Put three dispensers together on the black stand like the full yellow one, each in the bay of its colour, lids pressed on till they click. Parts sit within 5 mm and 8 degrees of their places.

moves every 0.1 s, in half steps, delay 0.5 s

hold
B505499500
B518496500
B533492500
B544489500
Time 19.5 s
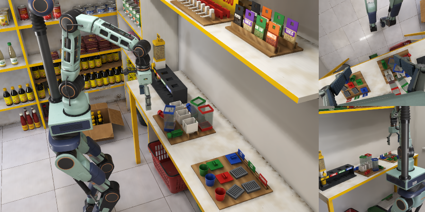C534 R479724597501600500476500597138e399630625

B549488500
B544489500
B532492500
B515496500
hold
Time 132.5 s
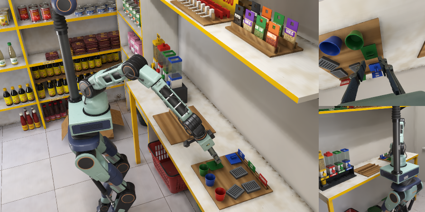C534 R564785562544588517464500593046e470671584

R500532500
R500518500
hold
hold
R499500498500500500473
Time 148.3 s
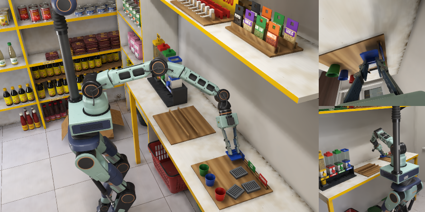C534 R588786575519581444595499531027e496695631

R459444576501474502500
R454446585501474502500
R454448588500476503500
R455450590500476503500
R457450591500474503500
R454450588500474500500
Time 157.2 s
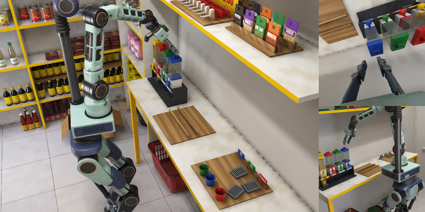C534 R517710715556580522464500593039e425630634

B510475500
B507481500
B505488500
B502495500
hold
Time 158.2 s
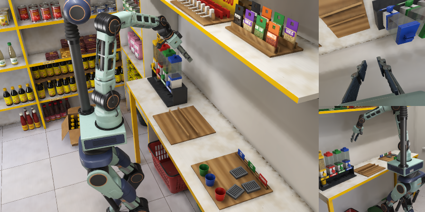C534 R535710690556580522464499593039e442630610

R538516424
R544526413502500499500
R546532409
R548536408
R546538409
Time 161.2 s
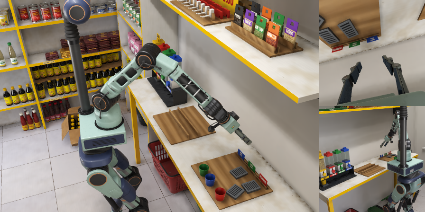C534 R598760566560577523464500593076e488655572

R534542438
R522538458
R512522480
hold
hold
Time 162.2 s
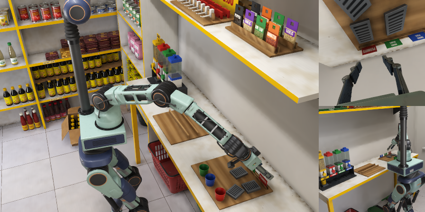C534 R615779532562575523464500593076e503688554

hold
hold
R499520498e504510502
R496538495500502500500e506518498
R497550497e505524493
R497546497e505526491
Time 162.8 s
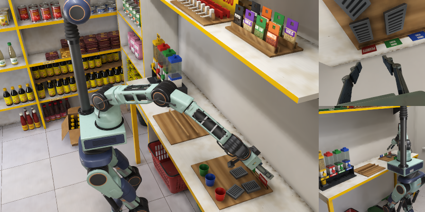C534 R615778532562575523465501594076e503688554

R499540498e505524496
R500528500e503518495
R500514500e500510494
R500504500e500502500
hold
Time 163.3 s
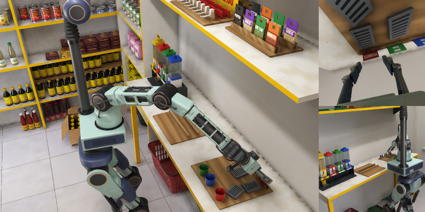C534 R615787531562575523465500594076e504691554

R500500500500500500478
hold
R500500500
hold
hold
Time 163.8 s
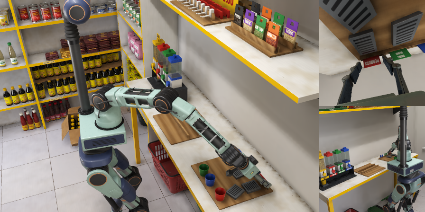C534 R615792531562575522466501594076e505695553

hold
R500498500500500500496
R500490500
R500478500
R500468500
R500466500
R500478500
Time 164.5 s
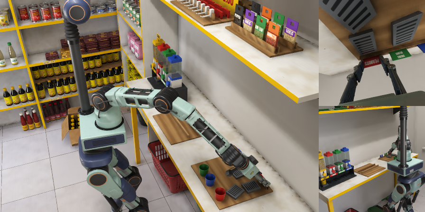C534 R615792531562575522466501594057e505695553

hold
hold
hold
R495476512
R486450527
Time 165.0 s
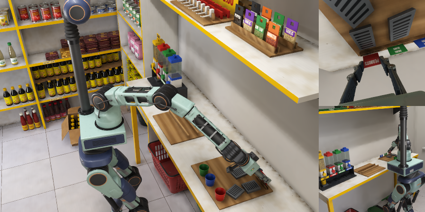C534 R615786531563575522466501594057e504691554

R474436550
R464442572
R458450587
R455454593
R454460591501498502500
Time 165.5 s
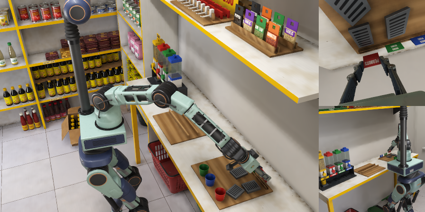C534 R614782533563575522466501594057e503689554

R453464594e464436544
R455464595
R455464595
R455464593
R455464595
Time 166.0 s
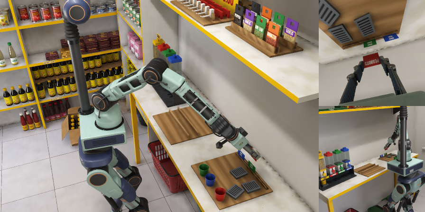C534 R605768551563575522466501594057e494666563

R455464595
R455464595
R455464595
R453464594
R453464594
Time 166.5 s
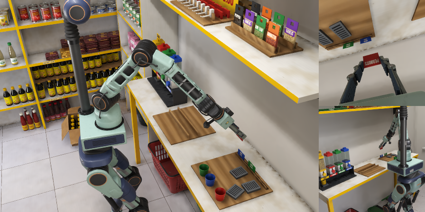C534 R591757580563575522466501594057e483650574

R455464595
R456466594
R455466593
R453466594
R453466594
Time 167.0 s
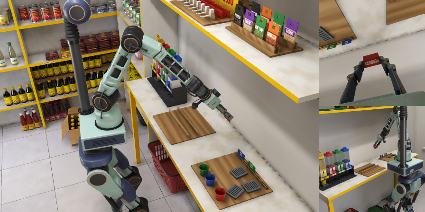C534 R581748603563575522466501594057e470639586

R457468591
R457468591e459492526
R458468590e463494515
R458468587e469496513
R457468591e473498512
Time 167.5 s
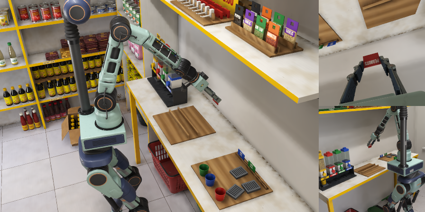C534 R567738631563575523465500594057e456633601

R456466594
R456464597
R455464595500498500500
R453466597
R453468597
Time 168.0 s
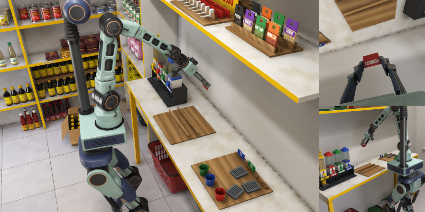C534 R556729655562575523465500594057e445630608

R455468595
R455468595
R455470595
R453472597
R452474598
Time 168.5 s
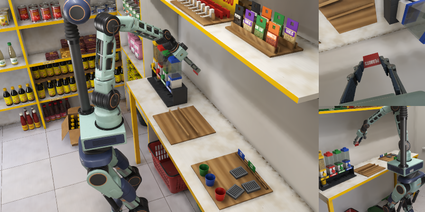C534 R544720681562575524464500593057e441630611

R452478598
R450482596
R449484598
R449486598
R447490599
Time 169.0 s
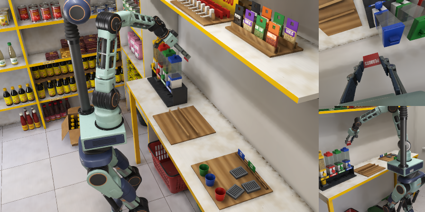C534 R531711708562575524464500593057e441632620

R446494598
R445496596
R444498594
R445502593
R453510581
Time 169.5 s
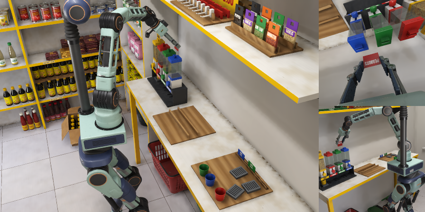C534 R518707734561575524464500593057e441638636

R465518561
R480516535
R493506514
hold
hold
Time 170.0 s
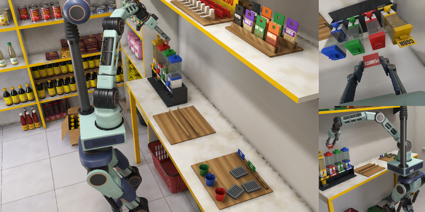C534 R503706760561575523464500593057e440650656

hold
R500508500
R500514500501502502500
R500514500
R500512500
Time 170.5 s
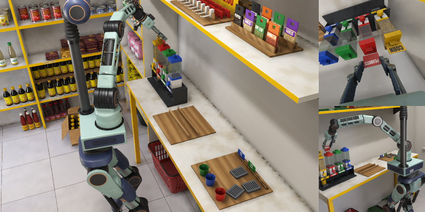C534 R499709766562575524464499593057e439657663

R500512500
R500512500
hold
hold
hold
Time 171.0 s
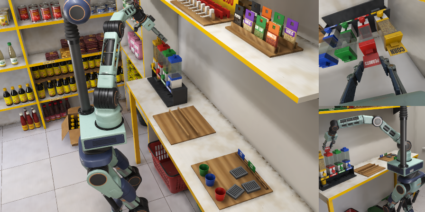C534 R499711766561575524465499594057e439657664

hold
R500508500
R500514500
R500516500
R500510500500500500512
R500504500
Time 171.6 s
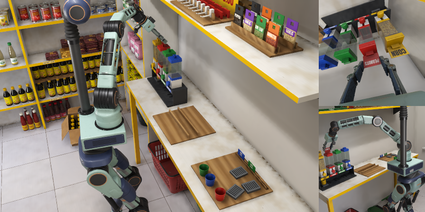C534 R499713766561575524465499594057e439657664

hold
R500500500
R496496498
R484480493
R471464488
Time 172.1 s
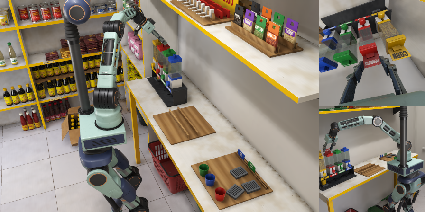C534 R499716766561575524465499594063e439657664

R471458478
R481466469498500501507
R506480445
R529494423
R545500410
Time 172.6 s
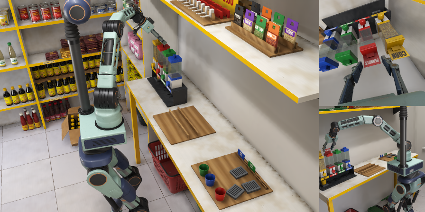C534 R497713766561575524465499594069e438656663

R551506405
R552508407
R554510405497502503500
R555510407
R555510407
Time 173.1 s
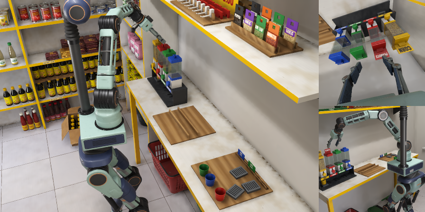C534 R496707754561576524464499593076e436646651

R553512408498500501500
R555514407
R553520408
R552522409
R553526411498500501500
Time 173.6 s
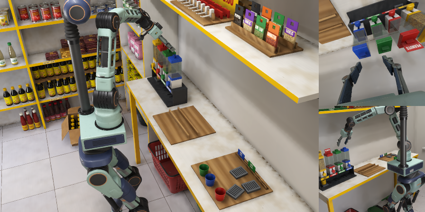C534 R510710728560576524465499594076e438636632

R553530411
R553534411497502503500
R552536412
R550536414
R552538412
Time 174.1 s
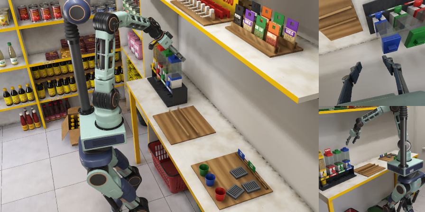C534 R526715701560576523465499593076e439631617

R550538414500500503500
R550538414
R550538411
R547536413
R547536416
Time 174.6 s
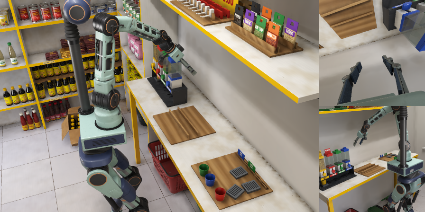C534 R539723679559577522465500594076e440630610

R547534422498500501500
R544534421
R542532423
R542532420
R547534416e553514461
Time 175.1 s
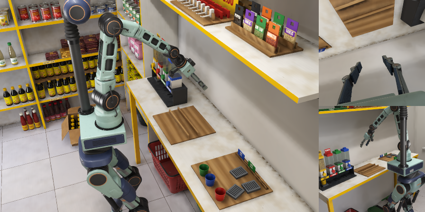C534 R553734653558578522465499594076e445631609

R550536411
R549538412498500501500
R549538409
R550538411
R549540409500500500500
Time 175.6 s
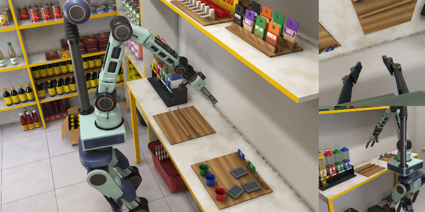C534 R564743634558579522465500594076e457633602

R548540410
R547538413
R549538412
R549540412498500501500
R548538410
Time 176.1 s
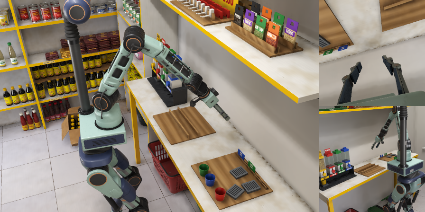C534 R577753610557579521465500594076e472639588

R547536413
R548536410
R549540412
R547542416
R540542427500502500500
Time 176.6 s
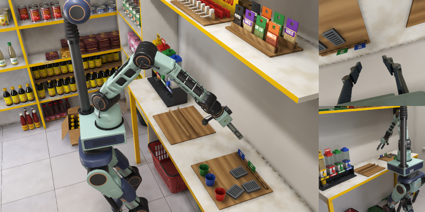C534 R590764585556580521465500594076e484651572

R527540448
R516532469497502500500
R508516488
hold
hold
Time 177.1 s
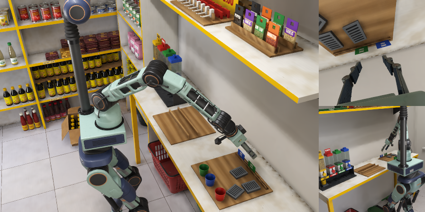C534 R603774561556580521465500594076e494667560

hold
hold
R497516500502498499500
R496532501
R497540500e508522491
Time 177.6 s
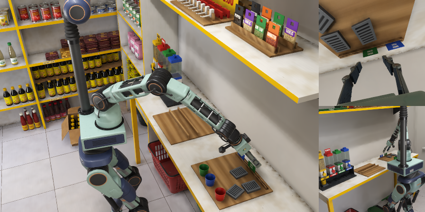C534 R607781554556581520466501594076e498675557

R500538500e509522495
R500532500e506520495
R499524498
R499512498
hold
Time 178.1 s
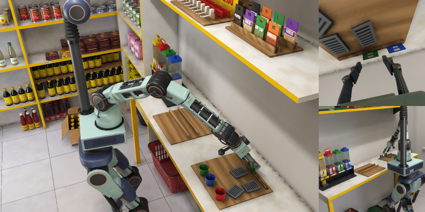C534 R607785554556580521465500594076e498677555

hold
R500500500500500500478
hold
hold
hold
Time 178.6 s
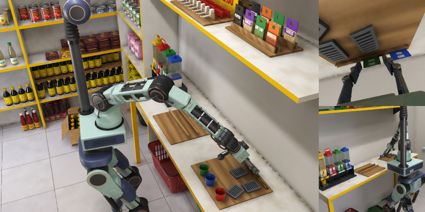C534 R606792553556580521465500594076e500682554

hold
hold
R500498500
R500488500500500500496
R500476500
R500468500
